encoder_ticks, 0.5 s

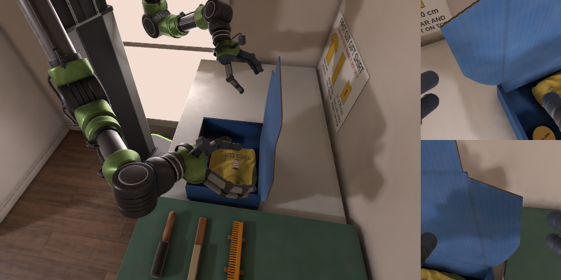R joints 26 22 78 77 -106 20, 678 -268 275, 76 56 -34, 59 -80 -1, 101, tips 0 -59 146, 12 59 147, -12 58 147. L joints -11 -8 124 34 -73 77, 546 91 245, 75 -1 -66, -11 -99 -12, 95, tips 0 57 145, 12 -55 147, -12 -56 147. Torso joints 719. Base. Camera 773 -562 730, -33 56 -76, 87 49 -2
2344,2302,2933,2928,840,2270,101,0,-59,146,12,59,147,-12,58,147,1925,1960,3460,2434,1217,2919,95,0,57,145,12,-55,147,-12,-56,147,719,0,0,2048

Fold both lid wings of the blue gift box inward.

2324,2351,2848,2917,834,2228,93,0,-53,146,12,56,147,-12,55,147,1957,1971,3445,2496,1316,2884,96,0,57,145,12,-56,147,-12,-56,147,719,0,0,2048
